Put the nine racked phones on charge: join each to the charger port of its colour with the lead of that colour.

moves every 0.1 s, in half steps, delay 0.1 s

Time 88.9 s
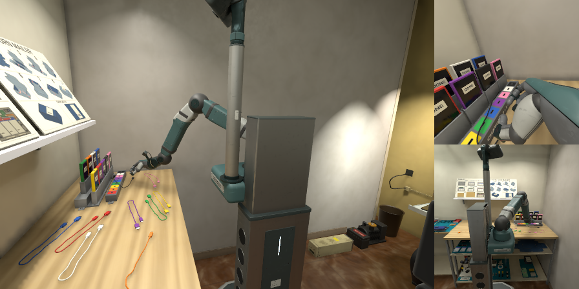C512 R383606532426559468459499591014t517527607i517568608m506543574e480503507

R504522450500490494500
R491532473
R490524489
R496508495
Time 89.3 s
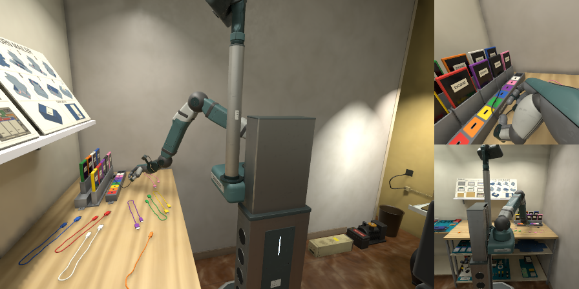C512 R384611523430562464454500589014t517527607i517568608m506543574e478505504

hold
hold
hold
R492510501t500502499i500498499
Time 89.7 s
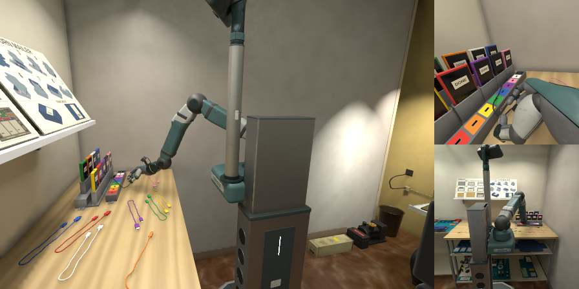C512 R383611522430562464454501589014t517527607i517568608m506543574e478505504

R483522499500498500500t500505498i500496498m500500498
R478526499t500502499i500498499m500500499
R480526498t500504499i500496499m500500498
R483524499501498502500t501506498i501494498m500500497
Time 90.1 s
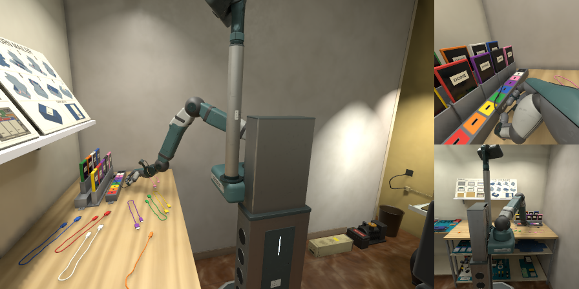C512 R380615522431562463453501588009t517530605i518565607m506543573e476509504

R483522499
R485518499t500496502i500503502m500500502
R487514498500498500500t499494502m500500502
R490512495i499505502m500500502
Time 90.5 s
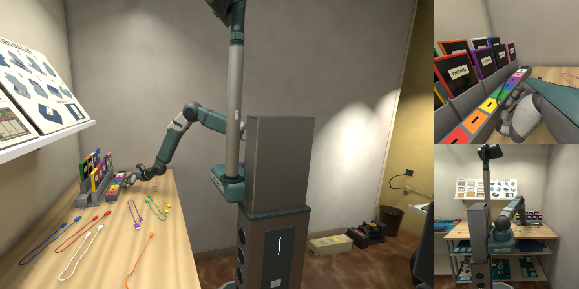C512 R376620521431562463452500588008t518531606i518564607m507543573e473516504

R490510495m500500502
hold
hold
Rt500504500i500496500
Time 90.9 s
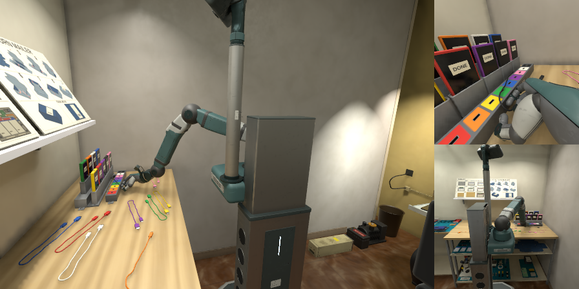C512 R374622521431562462452500588011t517528606i518565607m507543574e472518504

hold
Ri501495500
Rt501503500i501495500
Ri500495500
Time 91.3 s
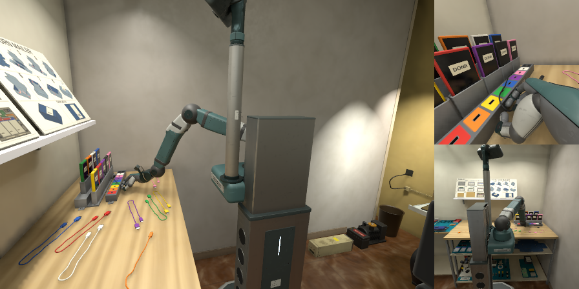C512 R374622521431562462452500588004t517532606i518560608m507543574e472518504

Rt500502500i500495500
Rt500502500i501495500
Rt500503500i501495500
Rt500503500i501495500
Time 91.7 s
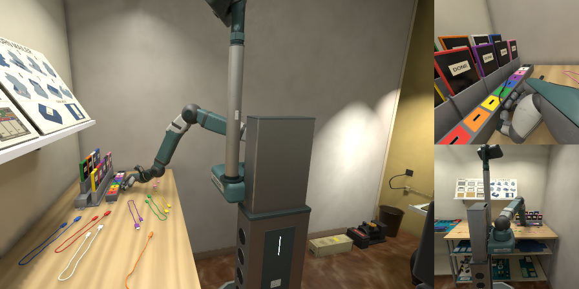C512 R374622521431562462452500588000t518535606i519554608m507543574e472518504

Rt500503500i500495500
Rt500503500i500496499
Rt500504500i501495499
Rt500505499
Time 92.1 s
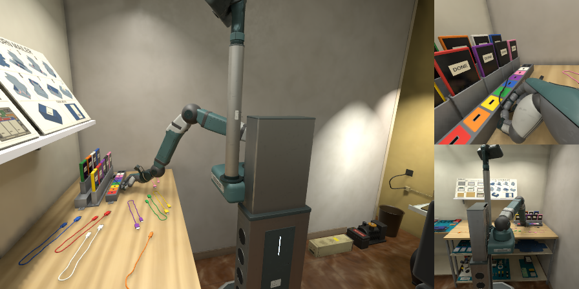C512 R374622521431562462452500588000t518537607i519551608m507543574e472518504

Rt500501499i500499499
Rt500505497i500496497m500500499
Rt500507496i500494495m500500497
Rt500506497i501495497
Rm500500497
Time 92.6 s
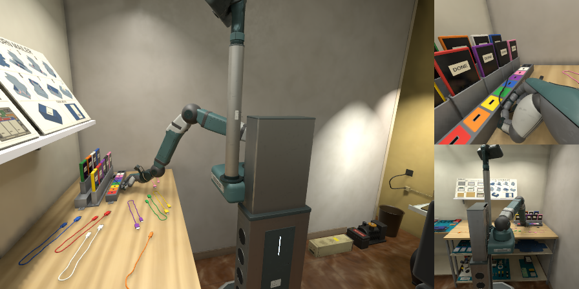C512 R374622521431562462452500588000t518538607i519551608m507543574e472518504

Ri501495497m500500497
Rm500500497
R500500500i501494497m500500497
R500498500t500506497m500500497
R504484501m500500497
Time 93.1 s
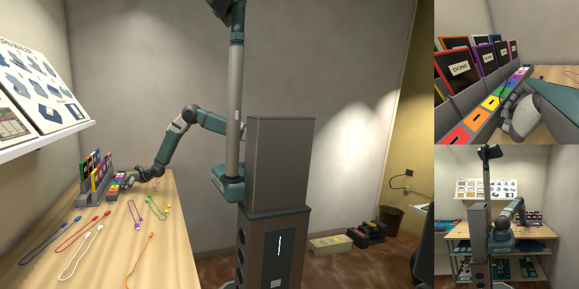C512 R374622521431562462452500588000t518538607i519551608m507543569e472518504

R509468503i501494496m500500497
R514460504m500500497
R513460502t500507496
R511462503500500500500m500501498
